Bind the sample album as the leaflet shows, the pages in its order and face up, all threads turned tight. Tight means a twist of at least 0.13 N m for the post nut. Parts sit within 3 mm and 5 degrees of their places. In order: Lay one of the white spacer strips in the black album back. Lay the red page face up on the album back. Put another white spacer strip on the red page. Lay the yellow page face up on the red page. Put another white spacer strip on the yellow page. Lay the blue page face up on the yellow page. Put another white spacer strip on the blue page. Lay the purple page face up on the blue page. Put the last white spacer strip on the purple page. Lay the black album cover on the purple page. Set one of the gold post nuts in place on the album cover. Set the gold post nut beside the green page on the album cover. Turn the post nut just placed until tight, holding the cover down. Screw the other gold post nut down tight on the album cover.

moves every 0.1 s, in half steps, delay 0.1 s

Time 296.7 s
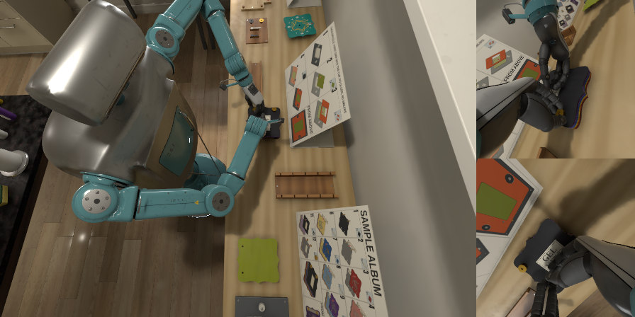C571 R517707366514540591494592461005t516537625i521557625m504556625e475661270 L508712380500600501425500566012t515467624i524441625m507439625e460632454

L504502500499550502500
Rm500516504 L504500500499558502500
L504500500500560500500
L506500499500560500500
L506502499500564500500e533504485
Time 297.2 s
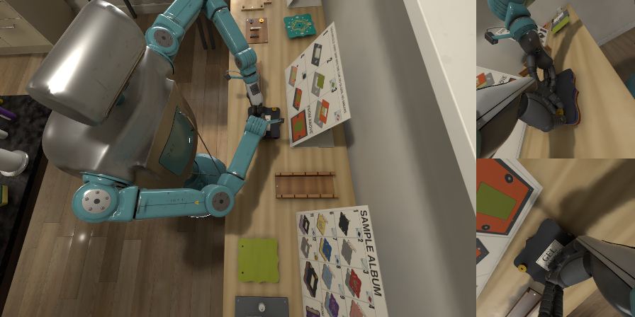C571 R517707366514540591494592461005t516537625i521557625m504558626e475661270 L508712380500600501461499592011t515466624i524441625m506439625e461631454

L504500498499578502500
Rm499514502 L504500498499590502500
L504500498499600502500
Rm499514501 L504500498499606502500
L502500497499610502500
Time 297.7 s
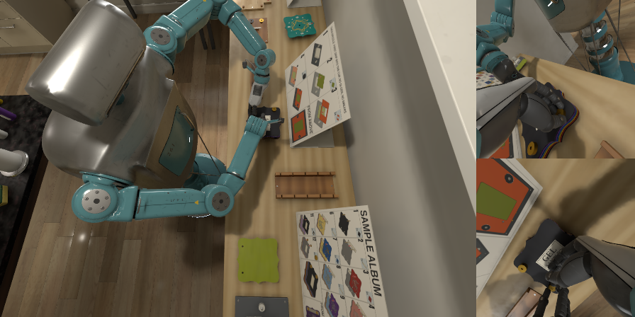C571 R517707366514540591494592461005t516537625i521557625m504558626e475661270 L508712380500600501536499593011t515467624i524441625m506440625e472635448

Rm499514502 L502500497500612500500
L502500497500612500500e568514434
L501500498501612503500
L501500498501612503500
Rm500515503 L501500498502612501500e547504442
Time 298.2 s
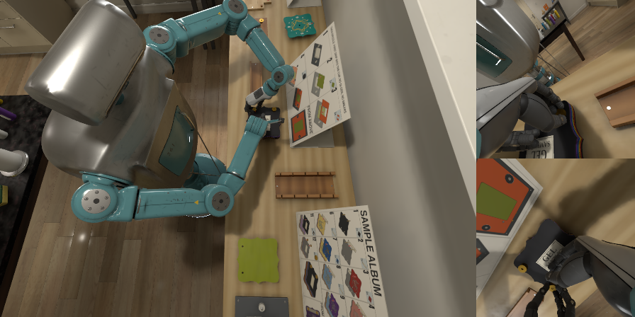C571 R517707365514540591494592461005t516537625i521557625m504556625e475661271 L508712380500600500598500519011t515467624i524441625m506440625e489640433

L501500498502612501500
L501500498502610501500t500485496i498507498m500506498
Rm500515503 L500500500502596501500t500494498i499503499m500502499e522492466
L500500500502572501500t500501500i500500499m500500499e520478472
L502500501501520503500t500501500i500499500m500499500
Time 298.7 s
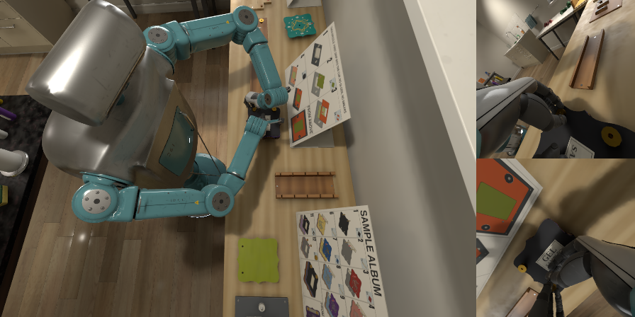C571 R517707366514540591494592461005t516537625i521557625m504557625e475661270 L508711380501600501574500433012t515467624i524440625m506439625e498640421

L502500501499466502500t500502500i500498500m500498500
Rm499515503 L502502501500426500500t500502500i500498500m500498500e489500521
L502502501500402500500i500498500m500498500
L503502499498392499500t500502500m500499500
Rm499515502 L503502502498390499500t500501500
